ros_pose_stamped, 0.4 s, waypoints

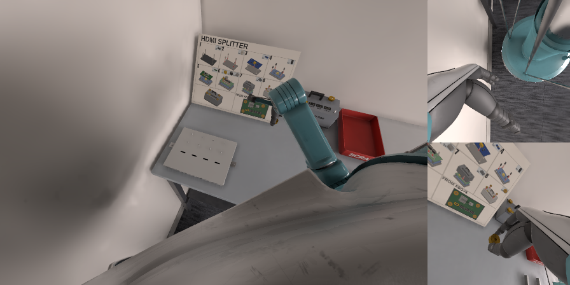R 368 -411 992, 0 0 -100, 47 -88 0, 10, tips 15 29 124, 15 63 126, 6 45 63. L -23 257 644, -71 0 -70, -70 3 71, 96, tips 15 12 123, 21 -106 124, 4 -106 125. Base. Head -26 57. Camera 94 -30 1480, 49 -23 -84, -43 -90 0
right_pose: {position: {x: 0.3682, y: -0.4111, z: 0.9925}, orientation: {x: -0.970, y: -0.241, z: 0.000, w: 0.002}}
right_gripper: {position: 0.0097}
right_thumb: {thumb_x: 0.0154, thumb_y: 0.0294, thumb_z: 0.1242}
right_index: {index_x: 0.0153, index_y: 0.0634, index_z: 0.1258}
right_middle: {middle_x: 0.0064, middle_y: 0.0448, middle_z: 0.0629}
left_pose: {position: {x: -0.0226, y: 0.2567, z: 0.6442}, orientation: {x: 0.644, y: -0.661, z: -0.268, w: 0.277}}
left_gripper: {position: 0.0960}
left_thumb: {thumb_x: 0.0151, thumb_y: 0.0120, thumb_z: 0.1231}
left_index: {index_x: 0.0212, index_y: -0.1057, index_z: 0.1242}
left_middle: {middle_x: 0.0041, middle_y: -0.1062, middle_z: 0.1253}
base: {forward: 0.0000, left: 0.0000, turn_left: 0.000}
head: {pan: -0.445, tilt: 1.001}

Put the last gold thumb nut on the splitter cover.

right_pose: {position: {x: 0.3424, y: -0.5594, z: 0.9953}, orientation: {x: -0.983, y: -0.185, z: 0.002, w: -0.003}}
right_gripper: {position: 0.0000}
right_thumb: {thumb_x: 0.0164, thumb_y: 0.0398, thumb_z: 0.1215}
right_index: {index_x: 0.0175, index_y: 0.0521, index_z: 0.1227}
right_middle: {middle_x: 0.0064, middle_y: 0.0448, middle_z: 0.0628}
left_pose: {position: {x: -0.0224, y: 0.2565, z: 0.6441}, orientation: {x: 0.644, y: -0.661, z: -0.268, w: 0.277}}
base: {forward: 0.0000, left: -0.0001, turn_left: 0.000}
head: {pan: -0.443, tilt: 1.001}
